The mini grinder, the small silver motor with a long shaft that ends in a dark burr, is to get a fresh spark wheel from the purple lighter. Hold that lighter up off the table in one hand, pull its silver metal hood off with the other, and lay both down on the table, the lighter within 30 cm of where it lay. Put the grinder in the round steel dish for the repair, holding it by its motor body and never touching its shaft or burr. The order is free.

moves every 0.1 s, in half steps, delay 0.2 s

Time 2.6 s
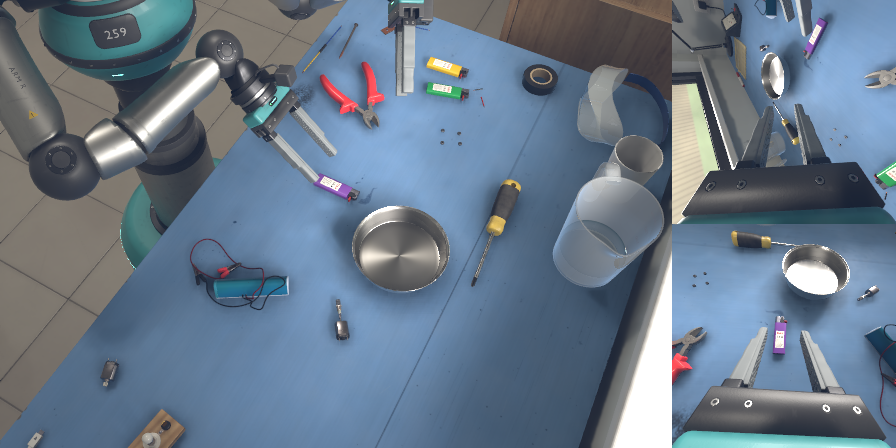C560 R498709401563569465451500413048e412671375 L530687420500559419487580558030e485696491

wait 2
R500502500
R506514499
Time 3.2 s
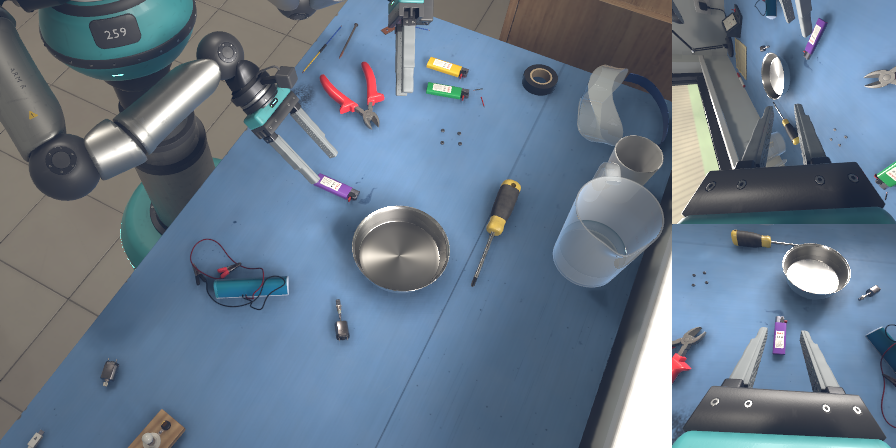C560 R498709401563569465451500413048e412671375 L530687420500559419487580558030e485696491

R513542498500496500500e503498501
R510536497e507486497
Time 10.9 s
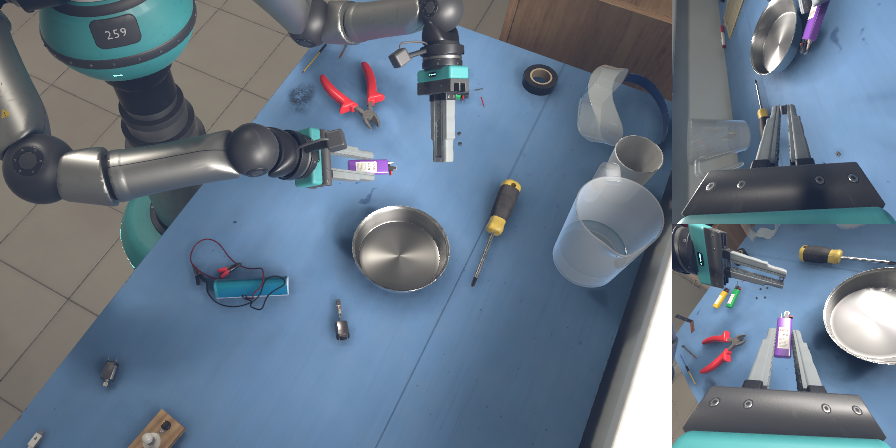C560 R515705398569564534505542409022e407664368 L547708403503563422443565550010e491700477

R471514499480500490500 L514508502507478528500
R471516499480500490500 L514508502507476528500
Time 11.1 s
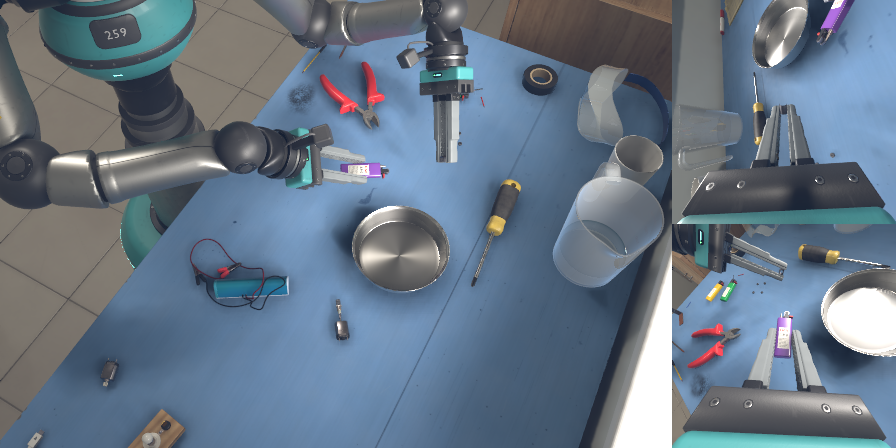C560 R512707398571564529508534406022e404664366 L549709403503565424433558546010e493700476

R472516498478500491500e470514497 L514508502507476528500
R475514499479500492500 L513506500507478528500
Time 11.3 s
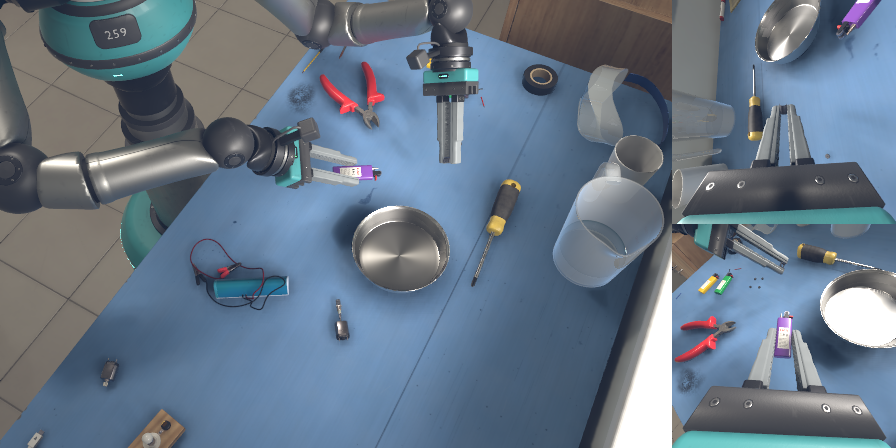C560 R509708398573564524509526404022e400665365 L550710403502567426423549542010e494700475

R477512498481500493500 L513508500507478528500
R479512497483500493500 L514508502507478528500
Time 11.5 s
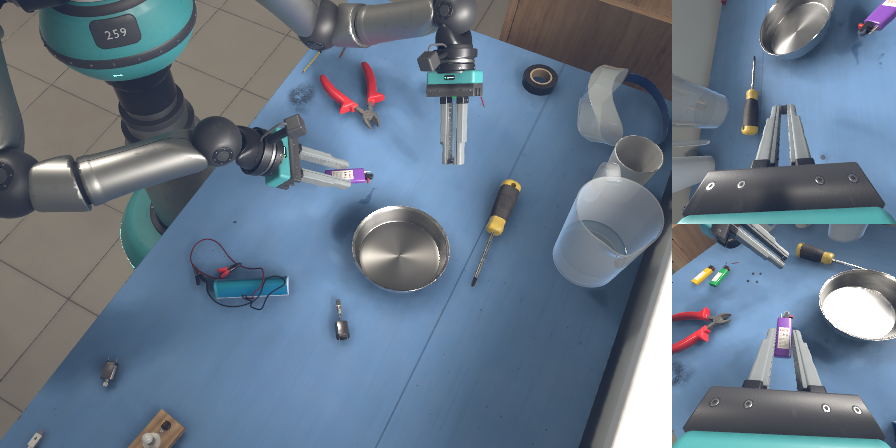C560 R506710397576563519510518402022e396667365 L552711403502569427415539535010e496699474

R482514500488500493500 L514506502506478526500
R487516500488500494500 L512508503506478526500
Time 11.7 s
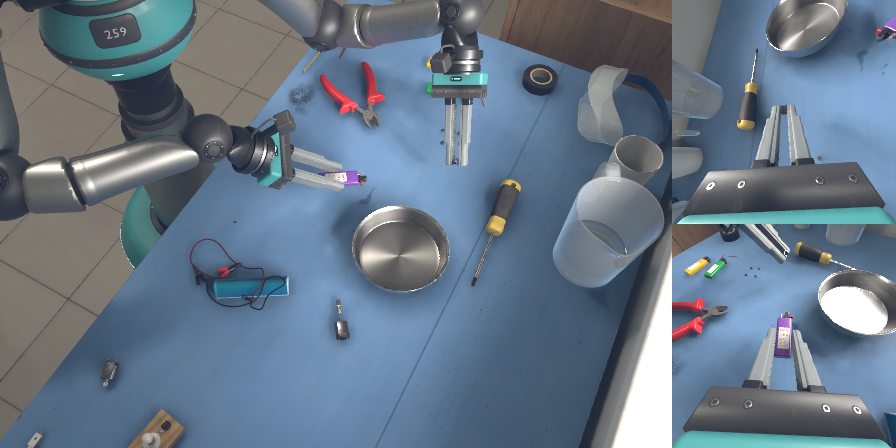C560 R504711397577562514510510401022e394669365 L553712404500571429409529529010e498698472

R491520500491500495500 L512508501505480524500
R493522499495500498500 L510508502506482522500
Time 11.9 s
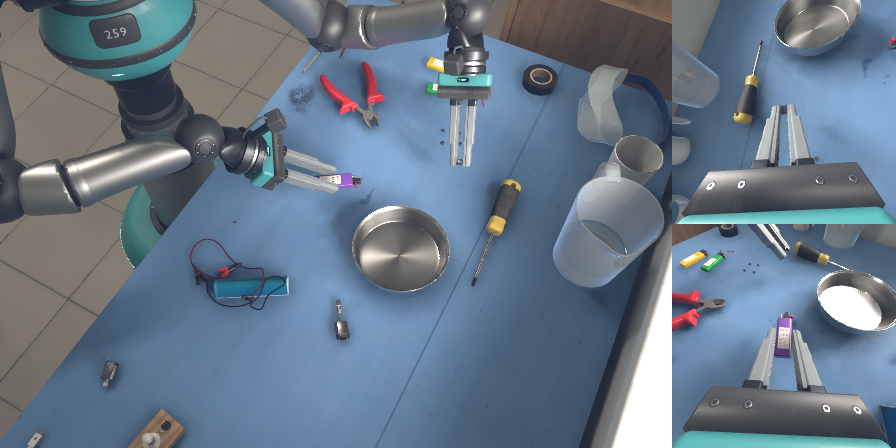C560 R501713397579560511510505401022e391672366 L555712404499572431404519521010e500698471

R496522500497500499500 L507516501503486516500
R498520501 L504524500503492510500
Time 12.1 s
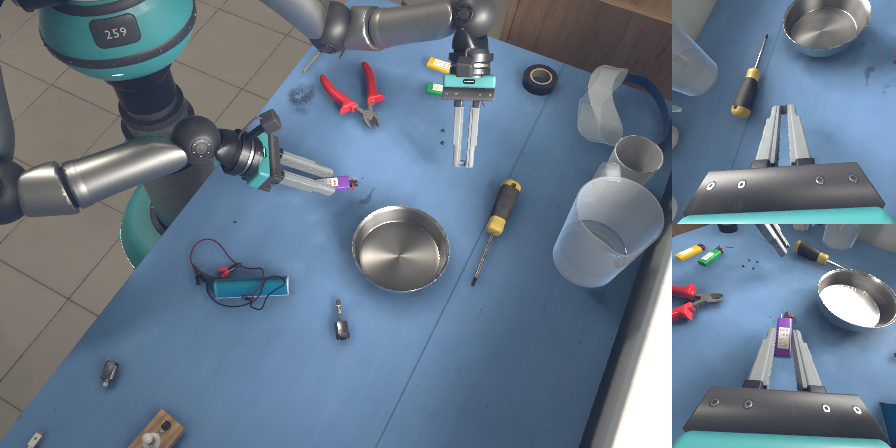C560 R500715397580559509511501401022e389674367 L556713404497573432401510514010e501697470

R499518498 L503530501501496506500
R499514498 L502528499501498502500
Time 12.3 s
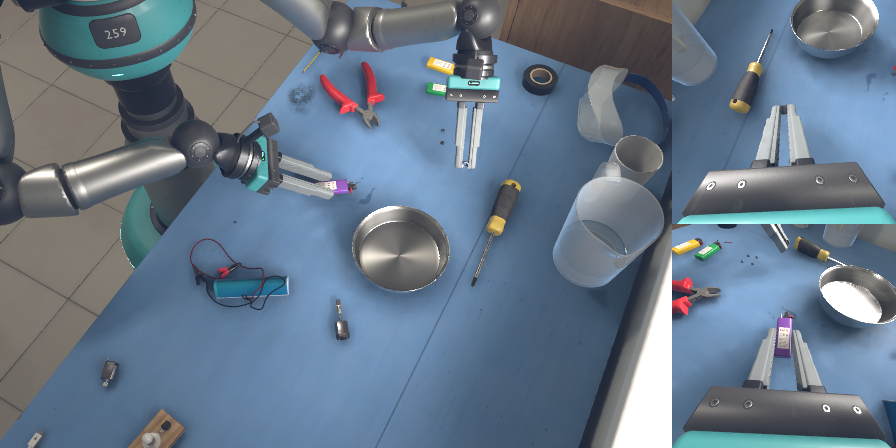C560 R500717397580559509511500401022e388676368 L557715404496574433400503509010e502697469

R500510500 L500522500
R500506500500500500517 L500514500500500500518
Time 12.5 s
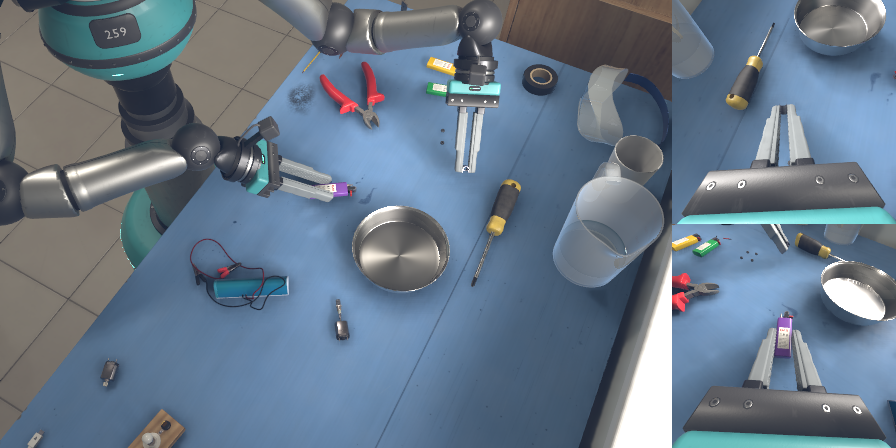C560 R500719397580559509511500401022e388677368 L557718404495574433400500507010e501697468

hold
L500502500
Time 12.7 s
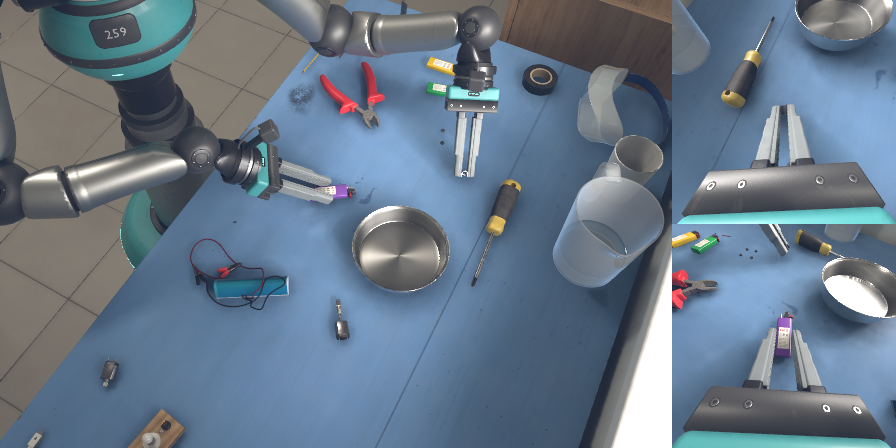C560 R500720397580559509511500401022e388678369 L557720404496574433400500507010e500698468

hold
hold
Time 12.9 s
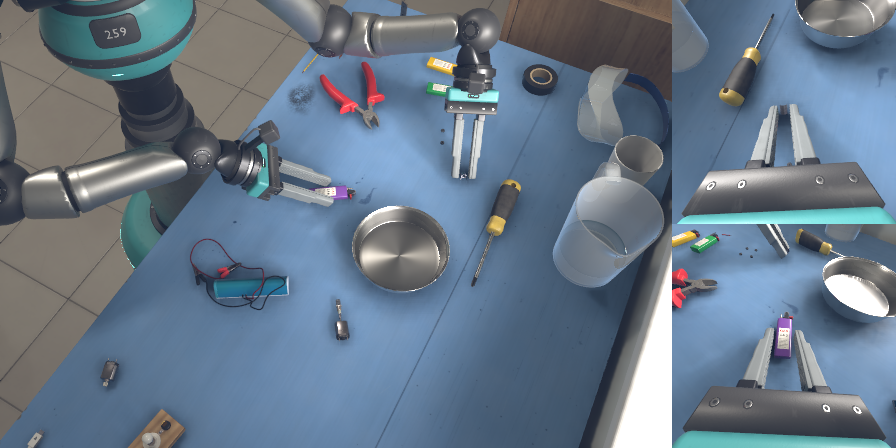C560 R500720397580559509511500401034e388678369 L557721404495574433400500507021e500698468

hold
hold
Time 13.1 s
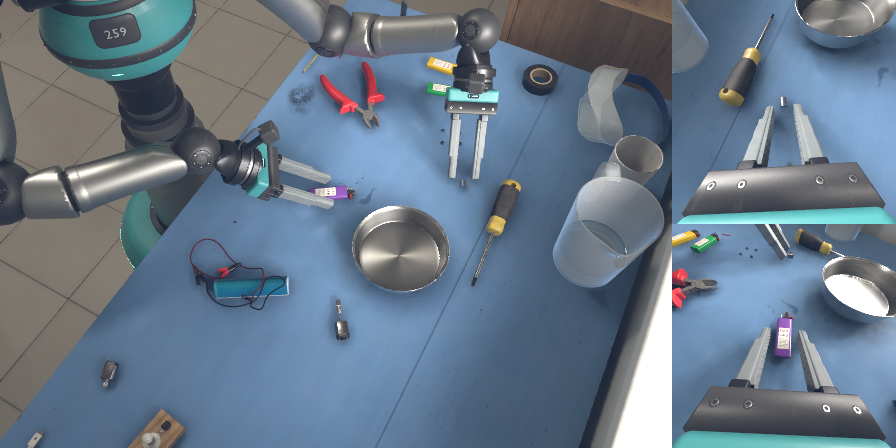C560 R500720397580559509511500401039e388678369 L557721404495574433400500507028e500698468

R497484499e500488491 L499484503
R493466499e495478485 L499464507
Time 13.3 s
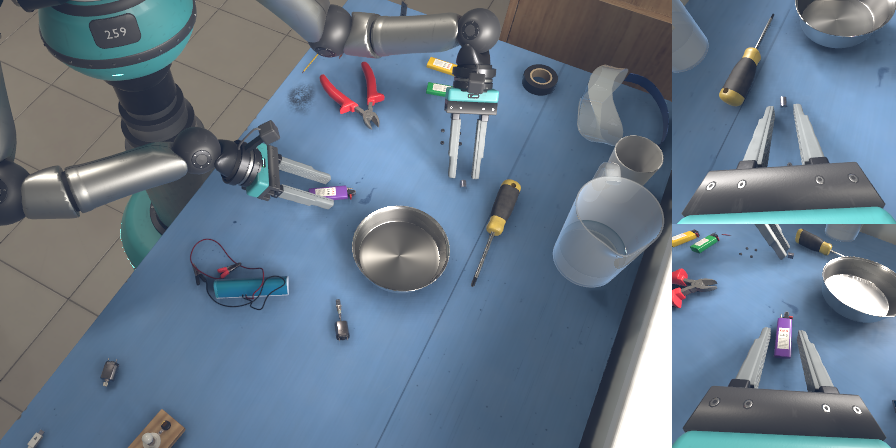C560 R500720397580559509511500401039e388678369 L557721404495574433400500507028e500698468

R482446495e488470479 L499440507
R470432488498502501500e476462474 L493424503500498500508e526478521
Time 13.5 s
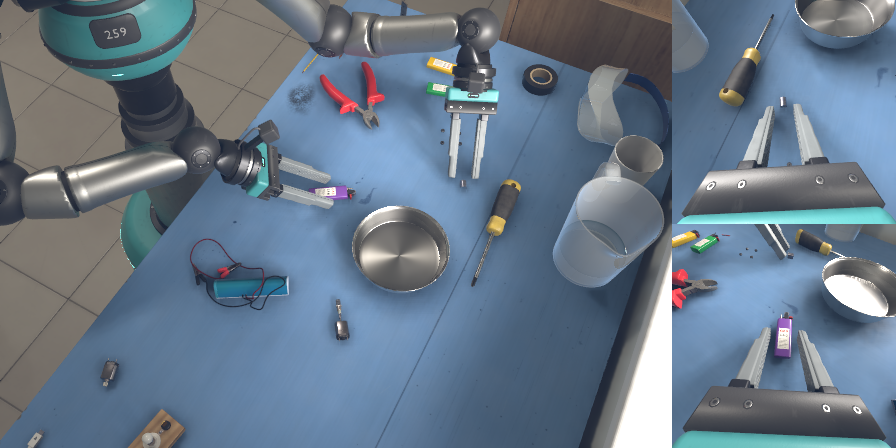C560 R499719397580559509511500401039e388677368 L557720404495574433400500507028e500698468

R451430477499504503500e459454471 L479418488e528470531
R435434467500506504500e442448472 L463422469503496501500e526472521
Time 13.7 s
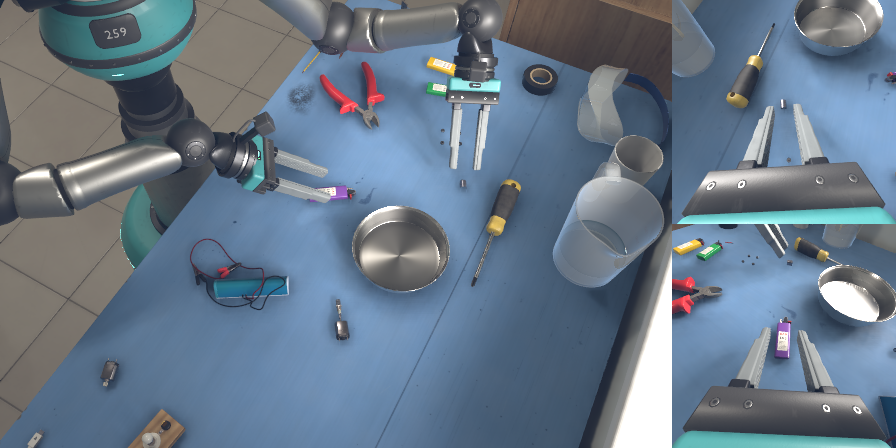C560 R498714396580559509510500401039e387674366 L557714405496574433400500507028e502697469

R425448458501508506500e429450476 L449444445503494501500e515488495
R419458452501510506500e422450484 L441468428501494502500
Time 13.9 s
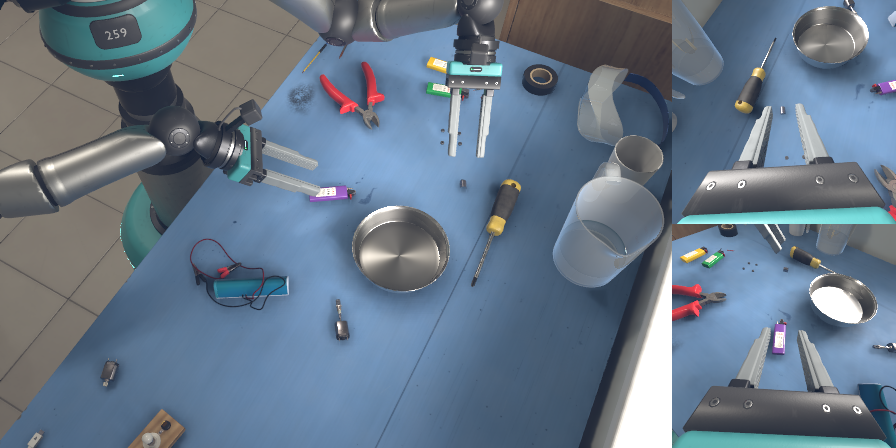C560 R493706394580559507509500400039e382669363 L555705404497574433400500506036e505693472

R419462450501508506500 L438486421498494501500
R419462450499508507500 L436496417500494500500
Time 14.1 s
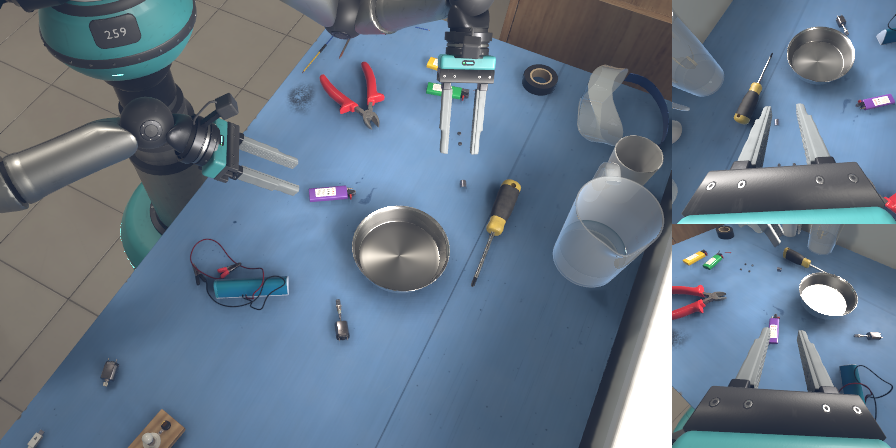C560 R485700389579561505506500400039e375664360 L550698399498575434400500503036e507692472

R419464452499508507500 L438500417500494500500e493518448
R426466456501508506500 L439502418500494500500
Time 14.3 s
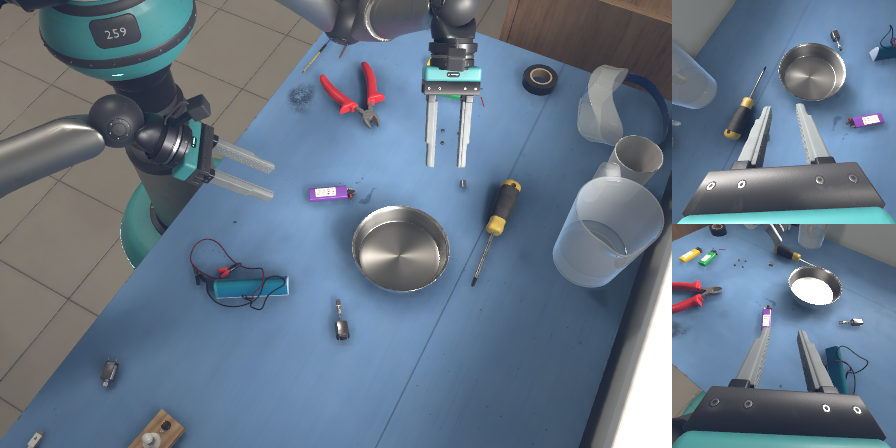C560 R476696384578563502502500400039e366658359 L544697390499575434400500501036e507693469

R435470462501508506500 L438502417500492500500
R447474468500506504500e448458516 L438500417500492500500
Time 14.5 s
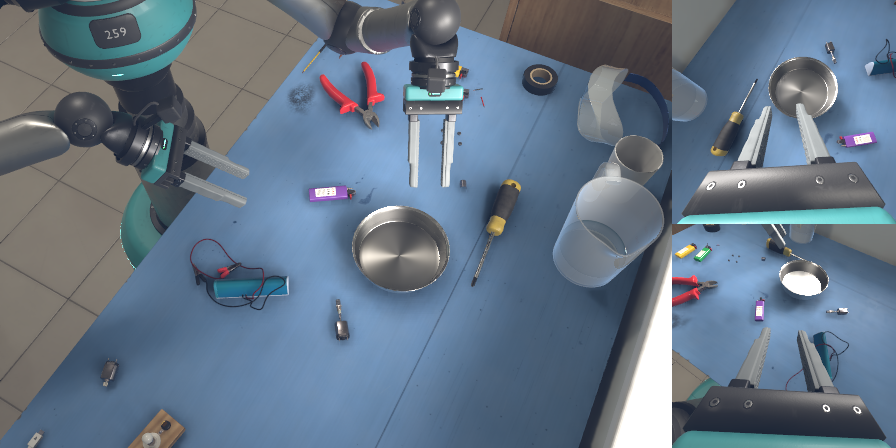C560 R467692378576565499499500400039e356653360 L537697381501575434400500498036e507694463

R459482475500504504500e460470514 L439500418501494502500e470520414
R472488482e472482511 L439500418501494502500e443528394
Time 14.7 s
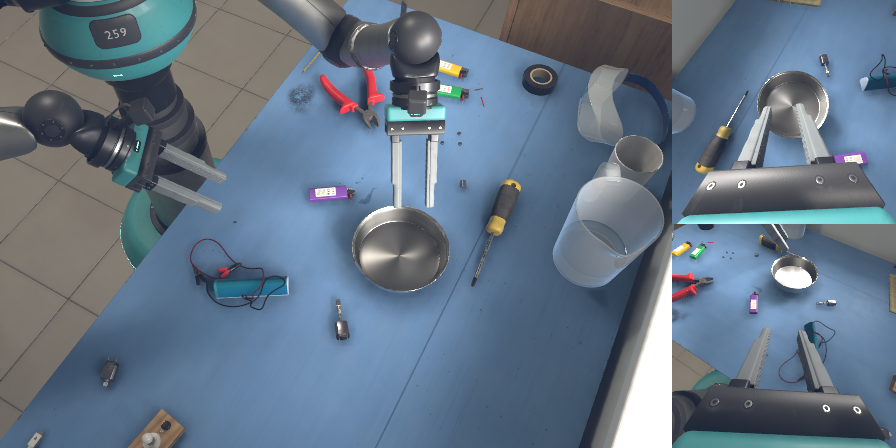C560 R460688374575567497496500400039e349648361 L530697372503576435400501496036e506696457

R483494488 L438502417500492500500e429522394
R490496494500502500500 L441502418500492500500e428512406
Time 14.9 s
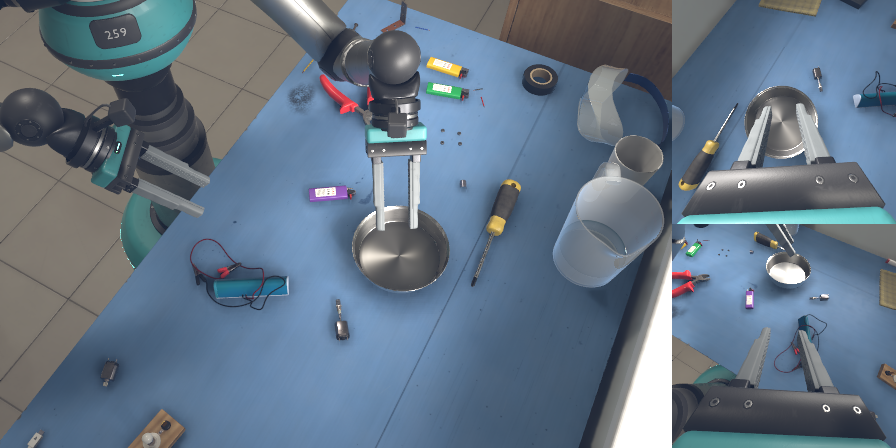C560 R455686371574568496494500400039e344645363 L524697363505576435400500493036e504697449

R495498498 L442508421500494500500e431506420
L446516428500494500500e432504437
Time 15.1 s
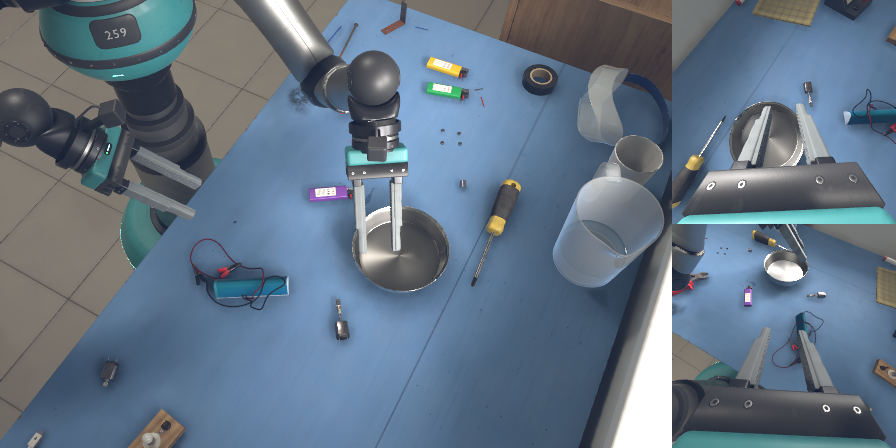C560 R453685370573568496494500400039e342644364 L517697354506576436400500490036e496700437

L462532447e432508464
L478546468500498500500e432512484
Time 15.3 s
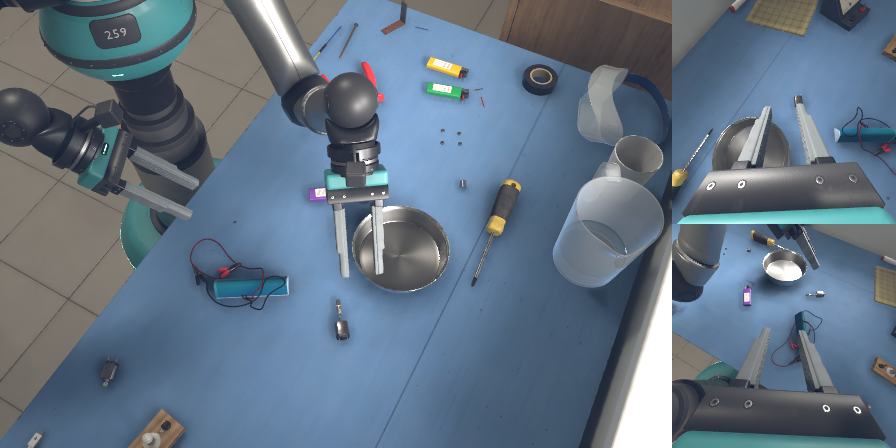C560 R453685370573568495493500400039e341643364 L511698345508576436401500488036e489700428

L492546488500498500500e444512498
L498536496e456510501
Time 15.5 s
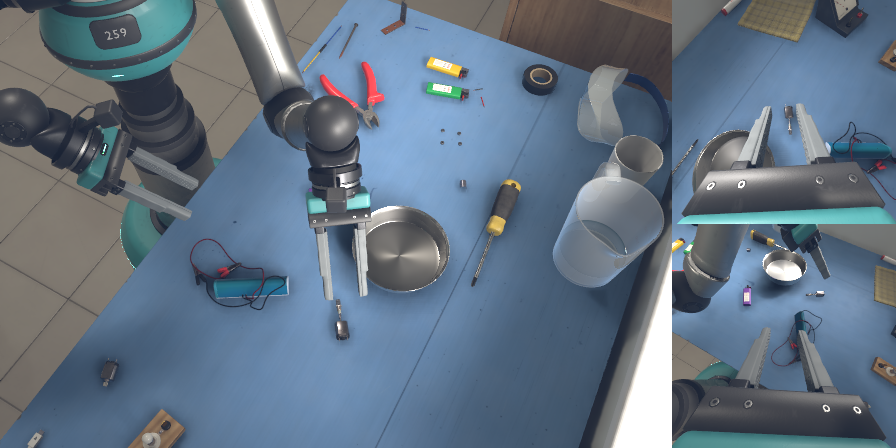C560 R452685369573568495493500400039e341643364 L506701338509576436401500486036e482701423

L500524500e470506501
L501514502e479502499
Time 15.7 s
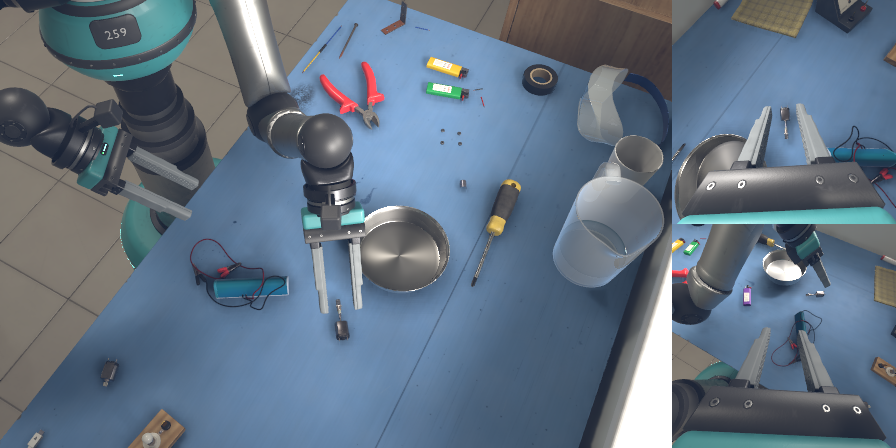C560 R452685370573568495493500400039e341643364 L505706337509577436401500486036e475702422

L500506500e488500499
L502502499
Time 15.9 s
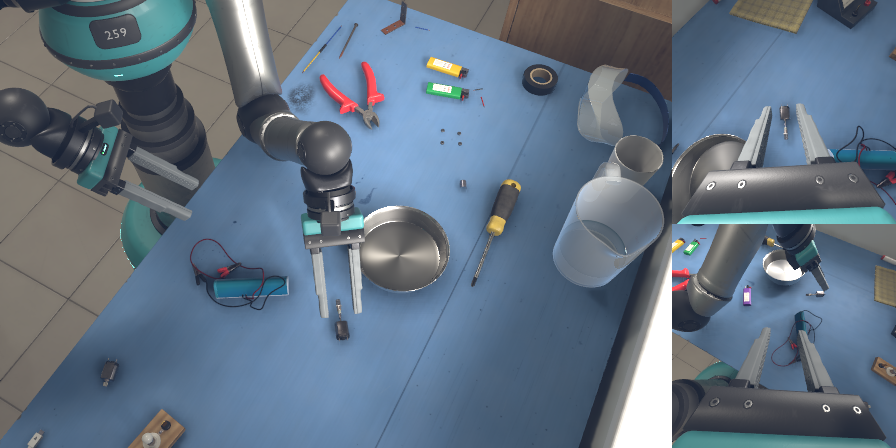C560 R452685370573568495493500400039e341644364 L505709337509577436401500486036e472703422

hold
hold
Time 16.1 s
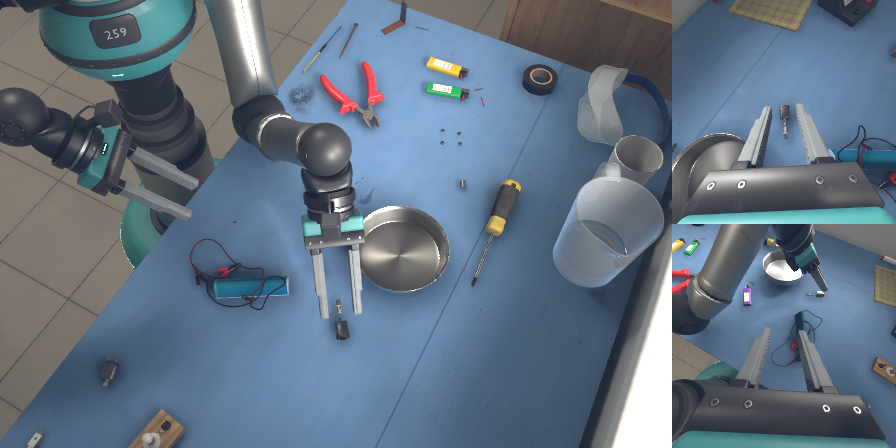C560 R453685370573568495493500400039e341643364 L505710337509577436401500486036e470703422

L502512495e487500495
L504526489e472500493
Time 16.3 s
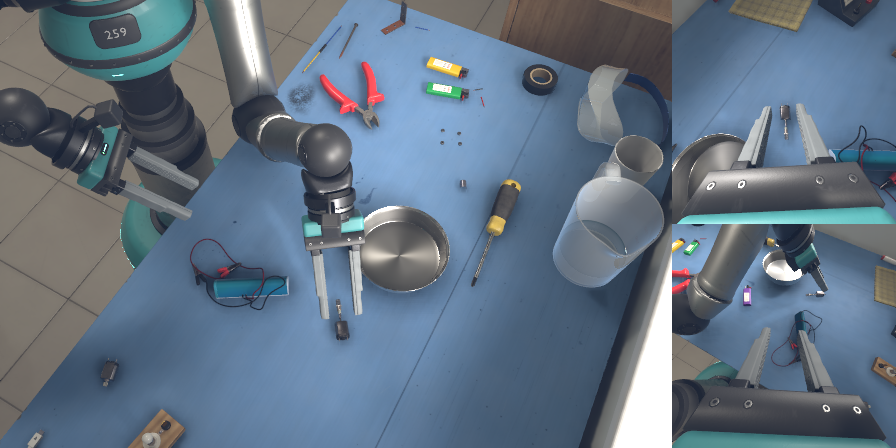C560 R453685370573568495493500400039e341643364 L505710337509577436401500486036e470703422

L505536487e467498491
L506536488e470498492
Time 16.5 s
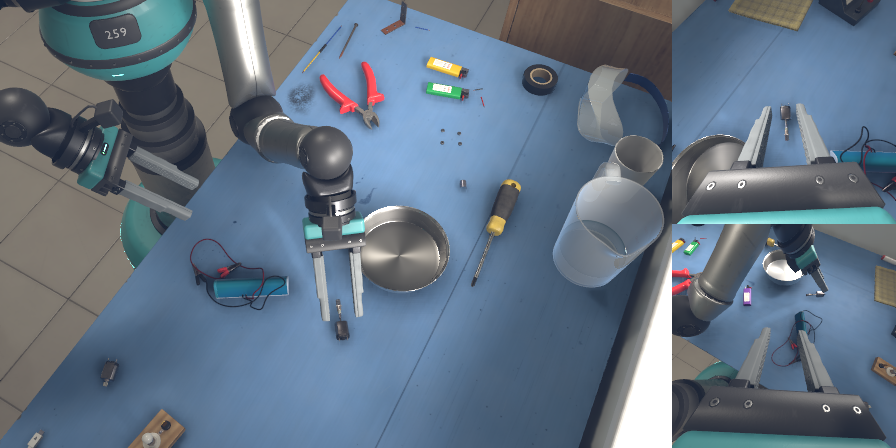C560 R453685370573568495493500400039e341644364 L505712336509577436401500486036e469703422

L503532492
L502526495
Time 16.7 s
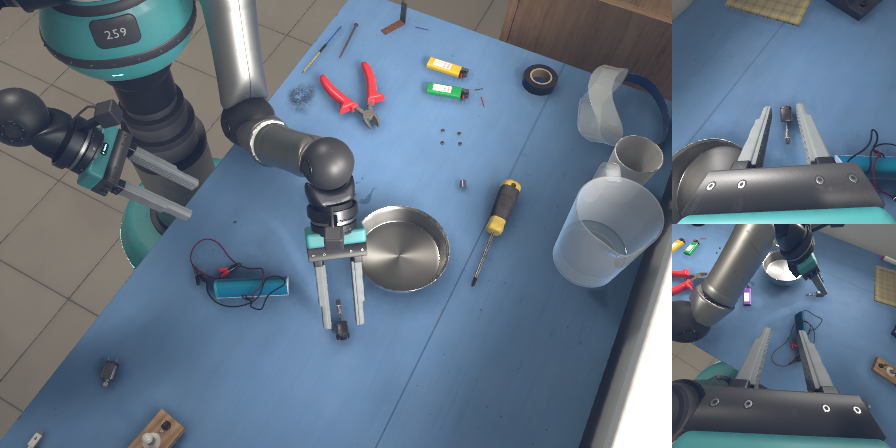C560 R453685370573568495493500400039e341643364 L506716335509577436401500486036e466703421

L501518497
L501510497
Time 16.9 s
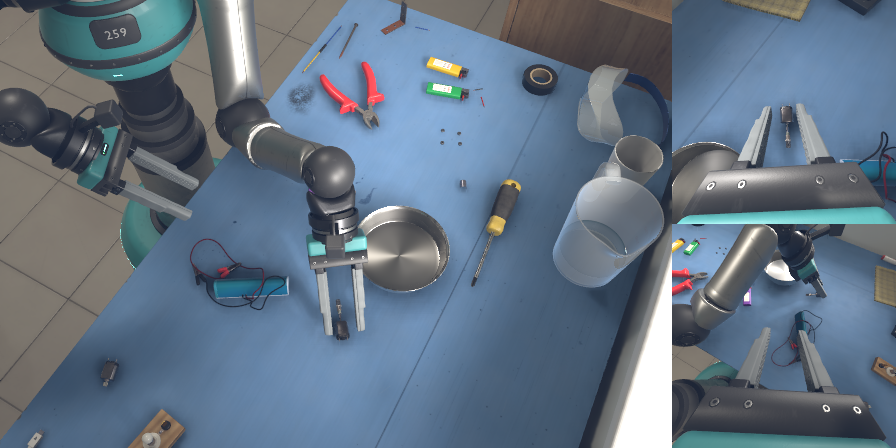C560 R453685370573568495493500400039e341644364 L506719334509577436401500486036e464703420

L500506500
L500502500
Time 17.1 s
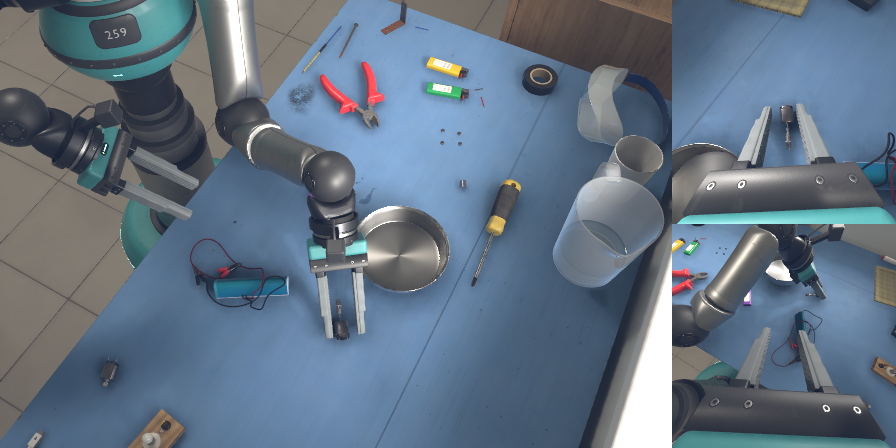C560 R453685370573568495493500400039e341643364 L506721334509577436401500486036e464703421

hold
hold
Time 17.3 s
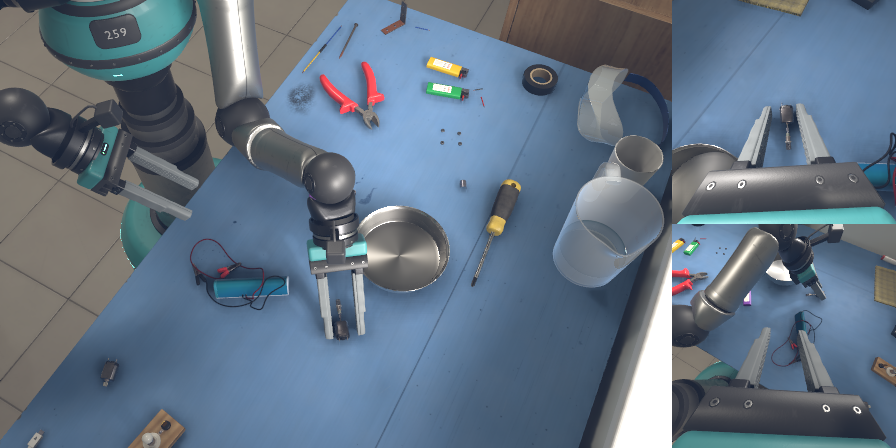C560 R453685370573568495493500400039e341643364 L506721334509577436401500486036e464703421

L500500500500500500464
hold
hold
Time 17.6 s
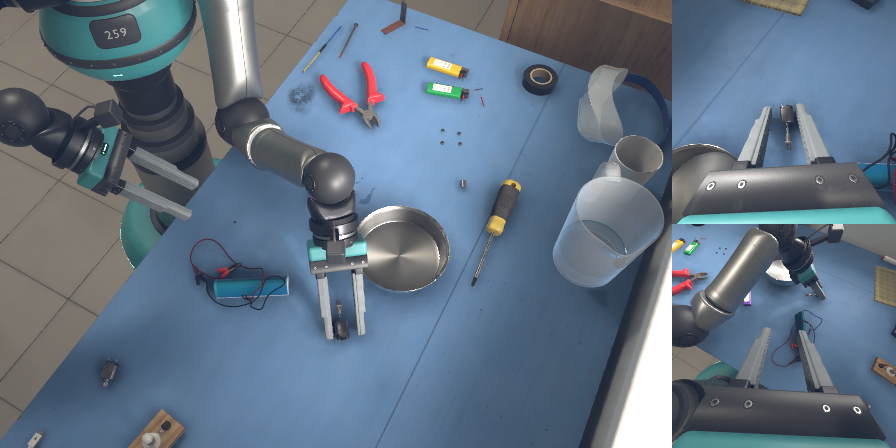C560 R453685370573568495493500400039e341643364 L506721333509577436401500486036e463703421

hold
L500498500
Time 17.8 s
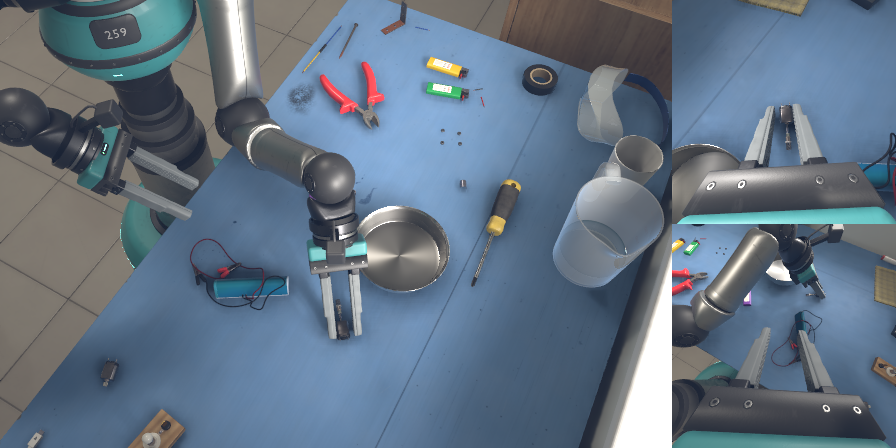C560 R453685370573568495493500400039e341643364 L506721333509577436401500486021e463703421

L500484500
L500466500
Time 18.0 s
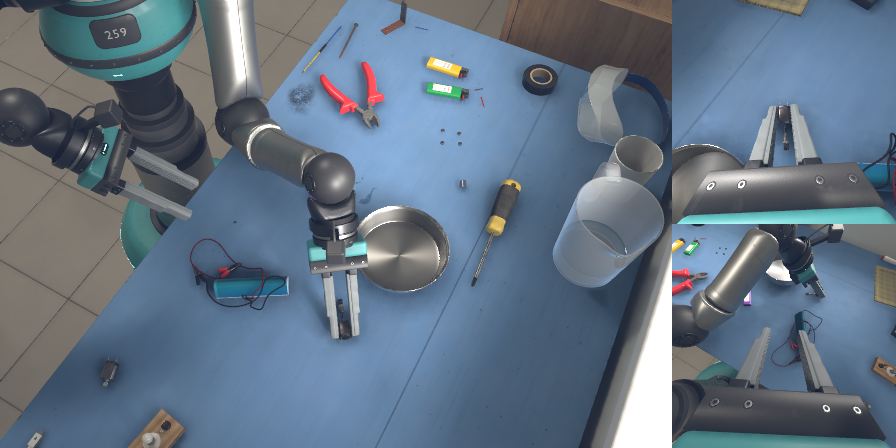C560 R453685370573568495493500400039e341643364 L506721333509577436401500486019e463703421

L502444504
L506428508500502500500
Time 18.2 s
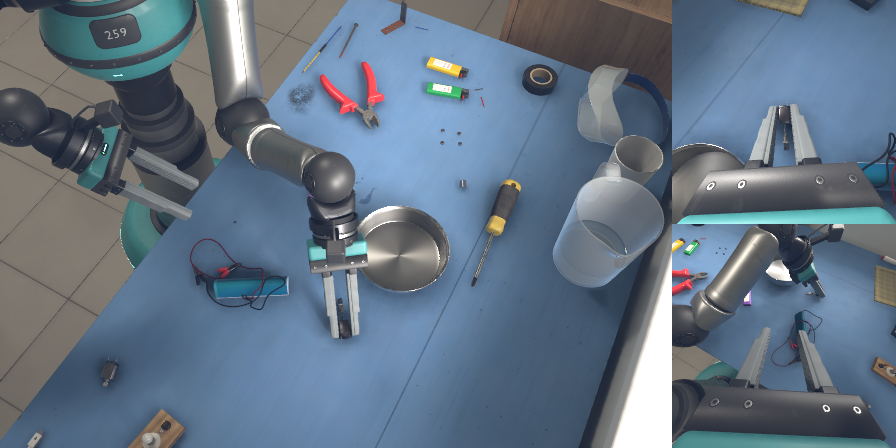C560 R453685370573568495493500400039e341643364 L506720334509577436401500486019e464703420

L519426526500508500500
L533434546502514499500
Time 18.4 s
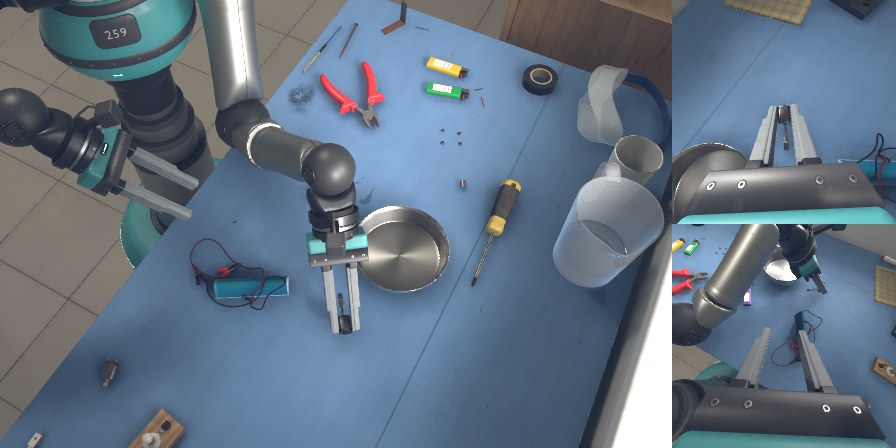C560 R453685370573568495493500400039e341643364 L506714334509576436401500486019e464702418

L548458563502520499500e562496508
L555480573500524500500
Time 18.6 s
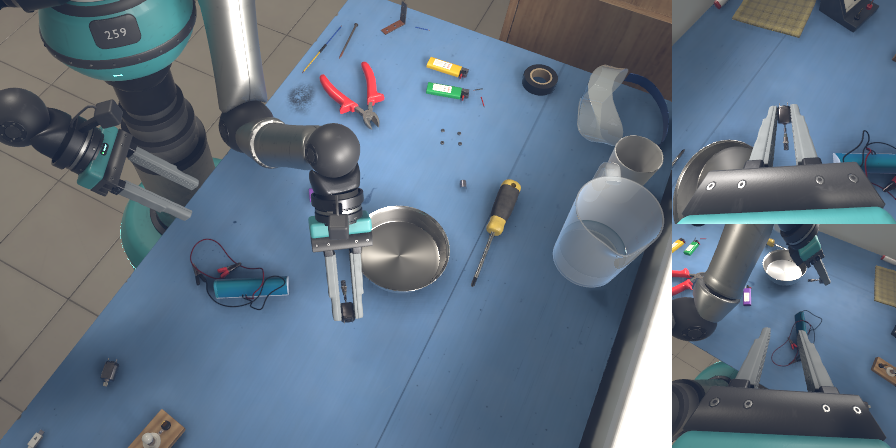C560 R452685370573568495493500400039e341643364 L508706336508576436401500488019e467700416

L557496577500524500500
L553502570500522500500
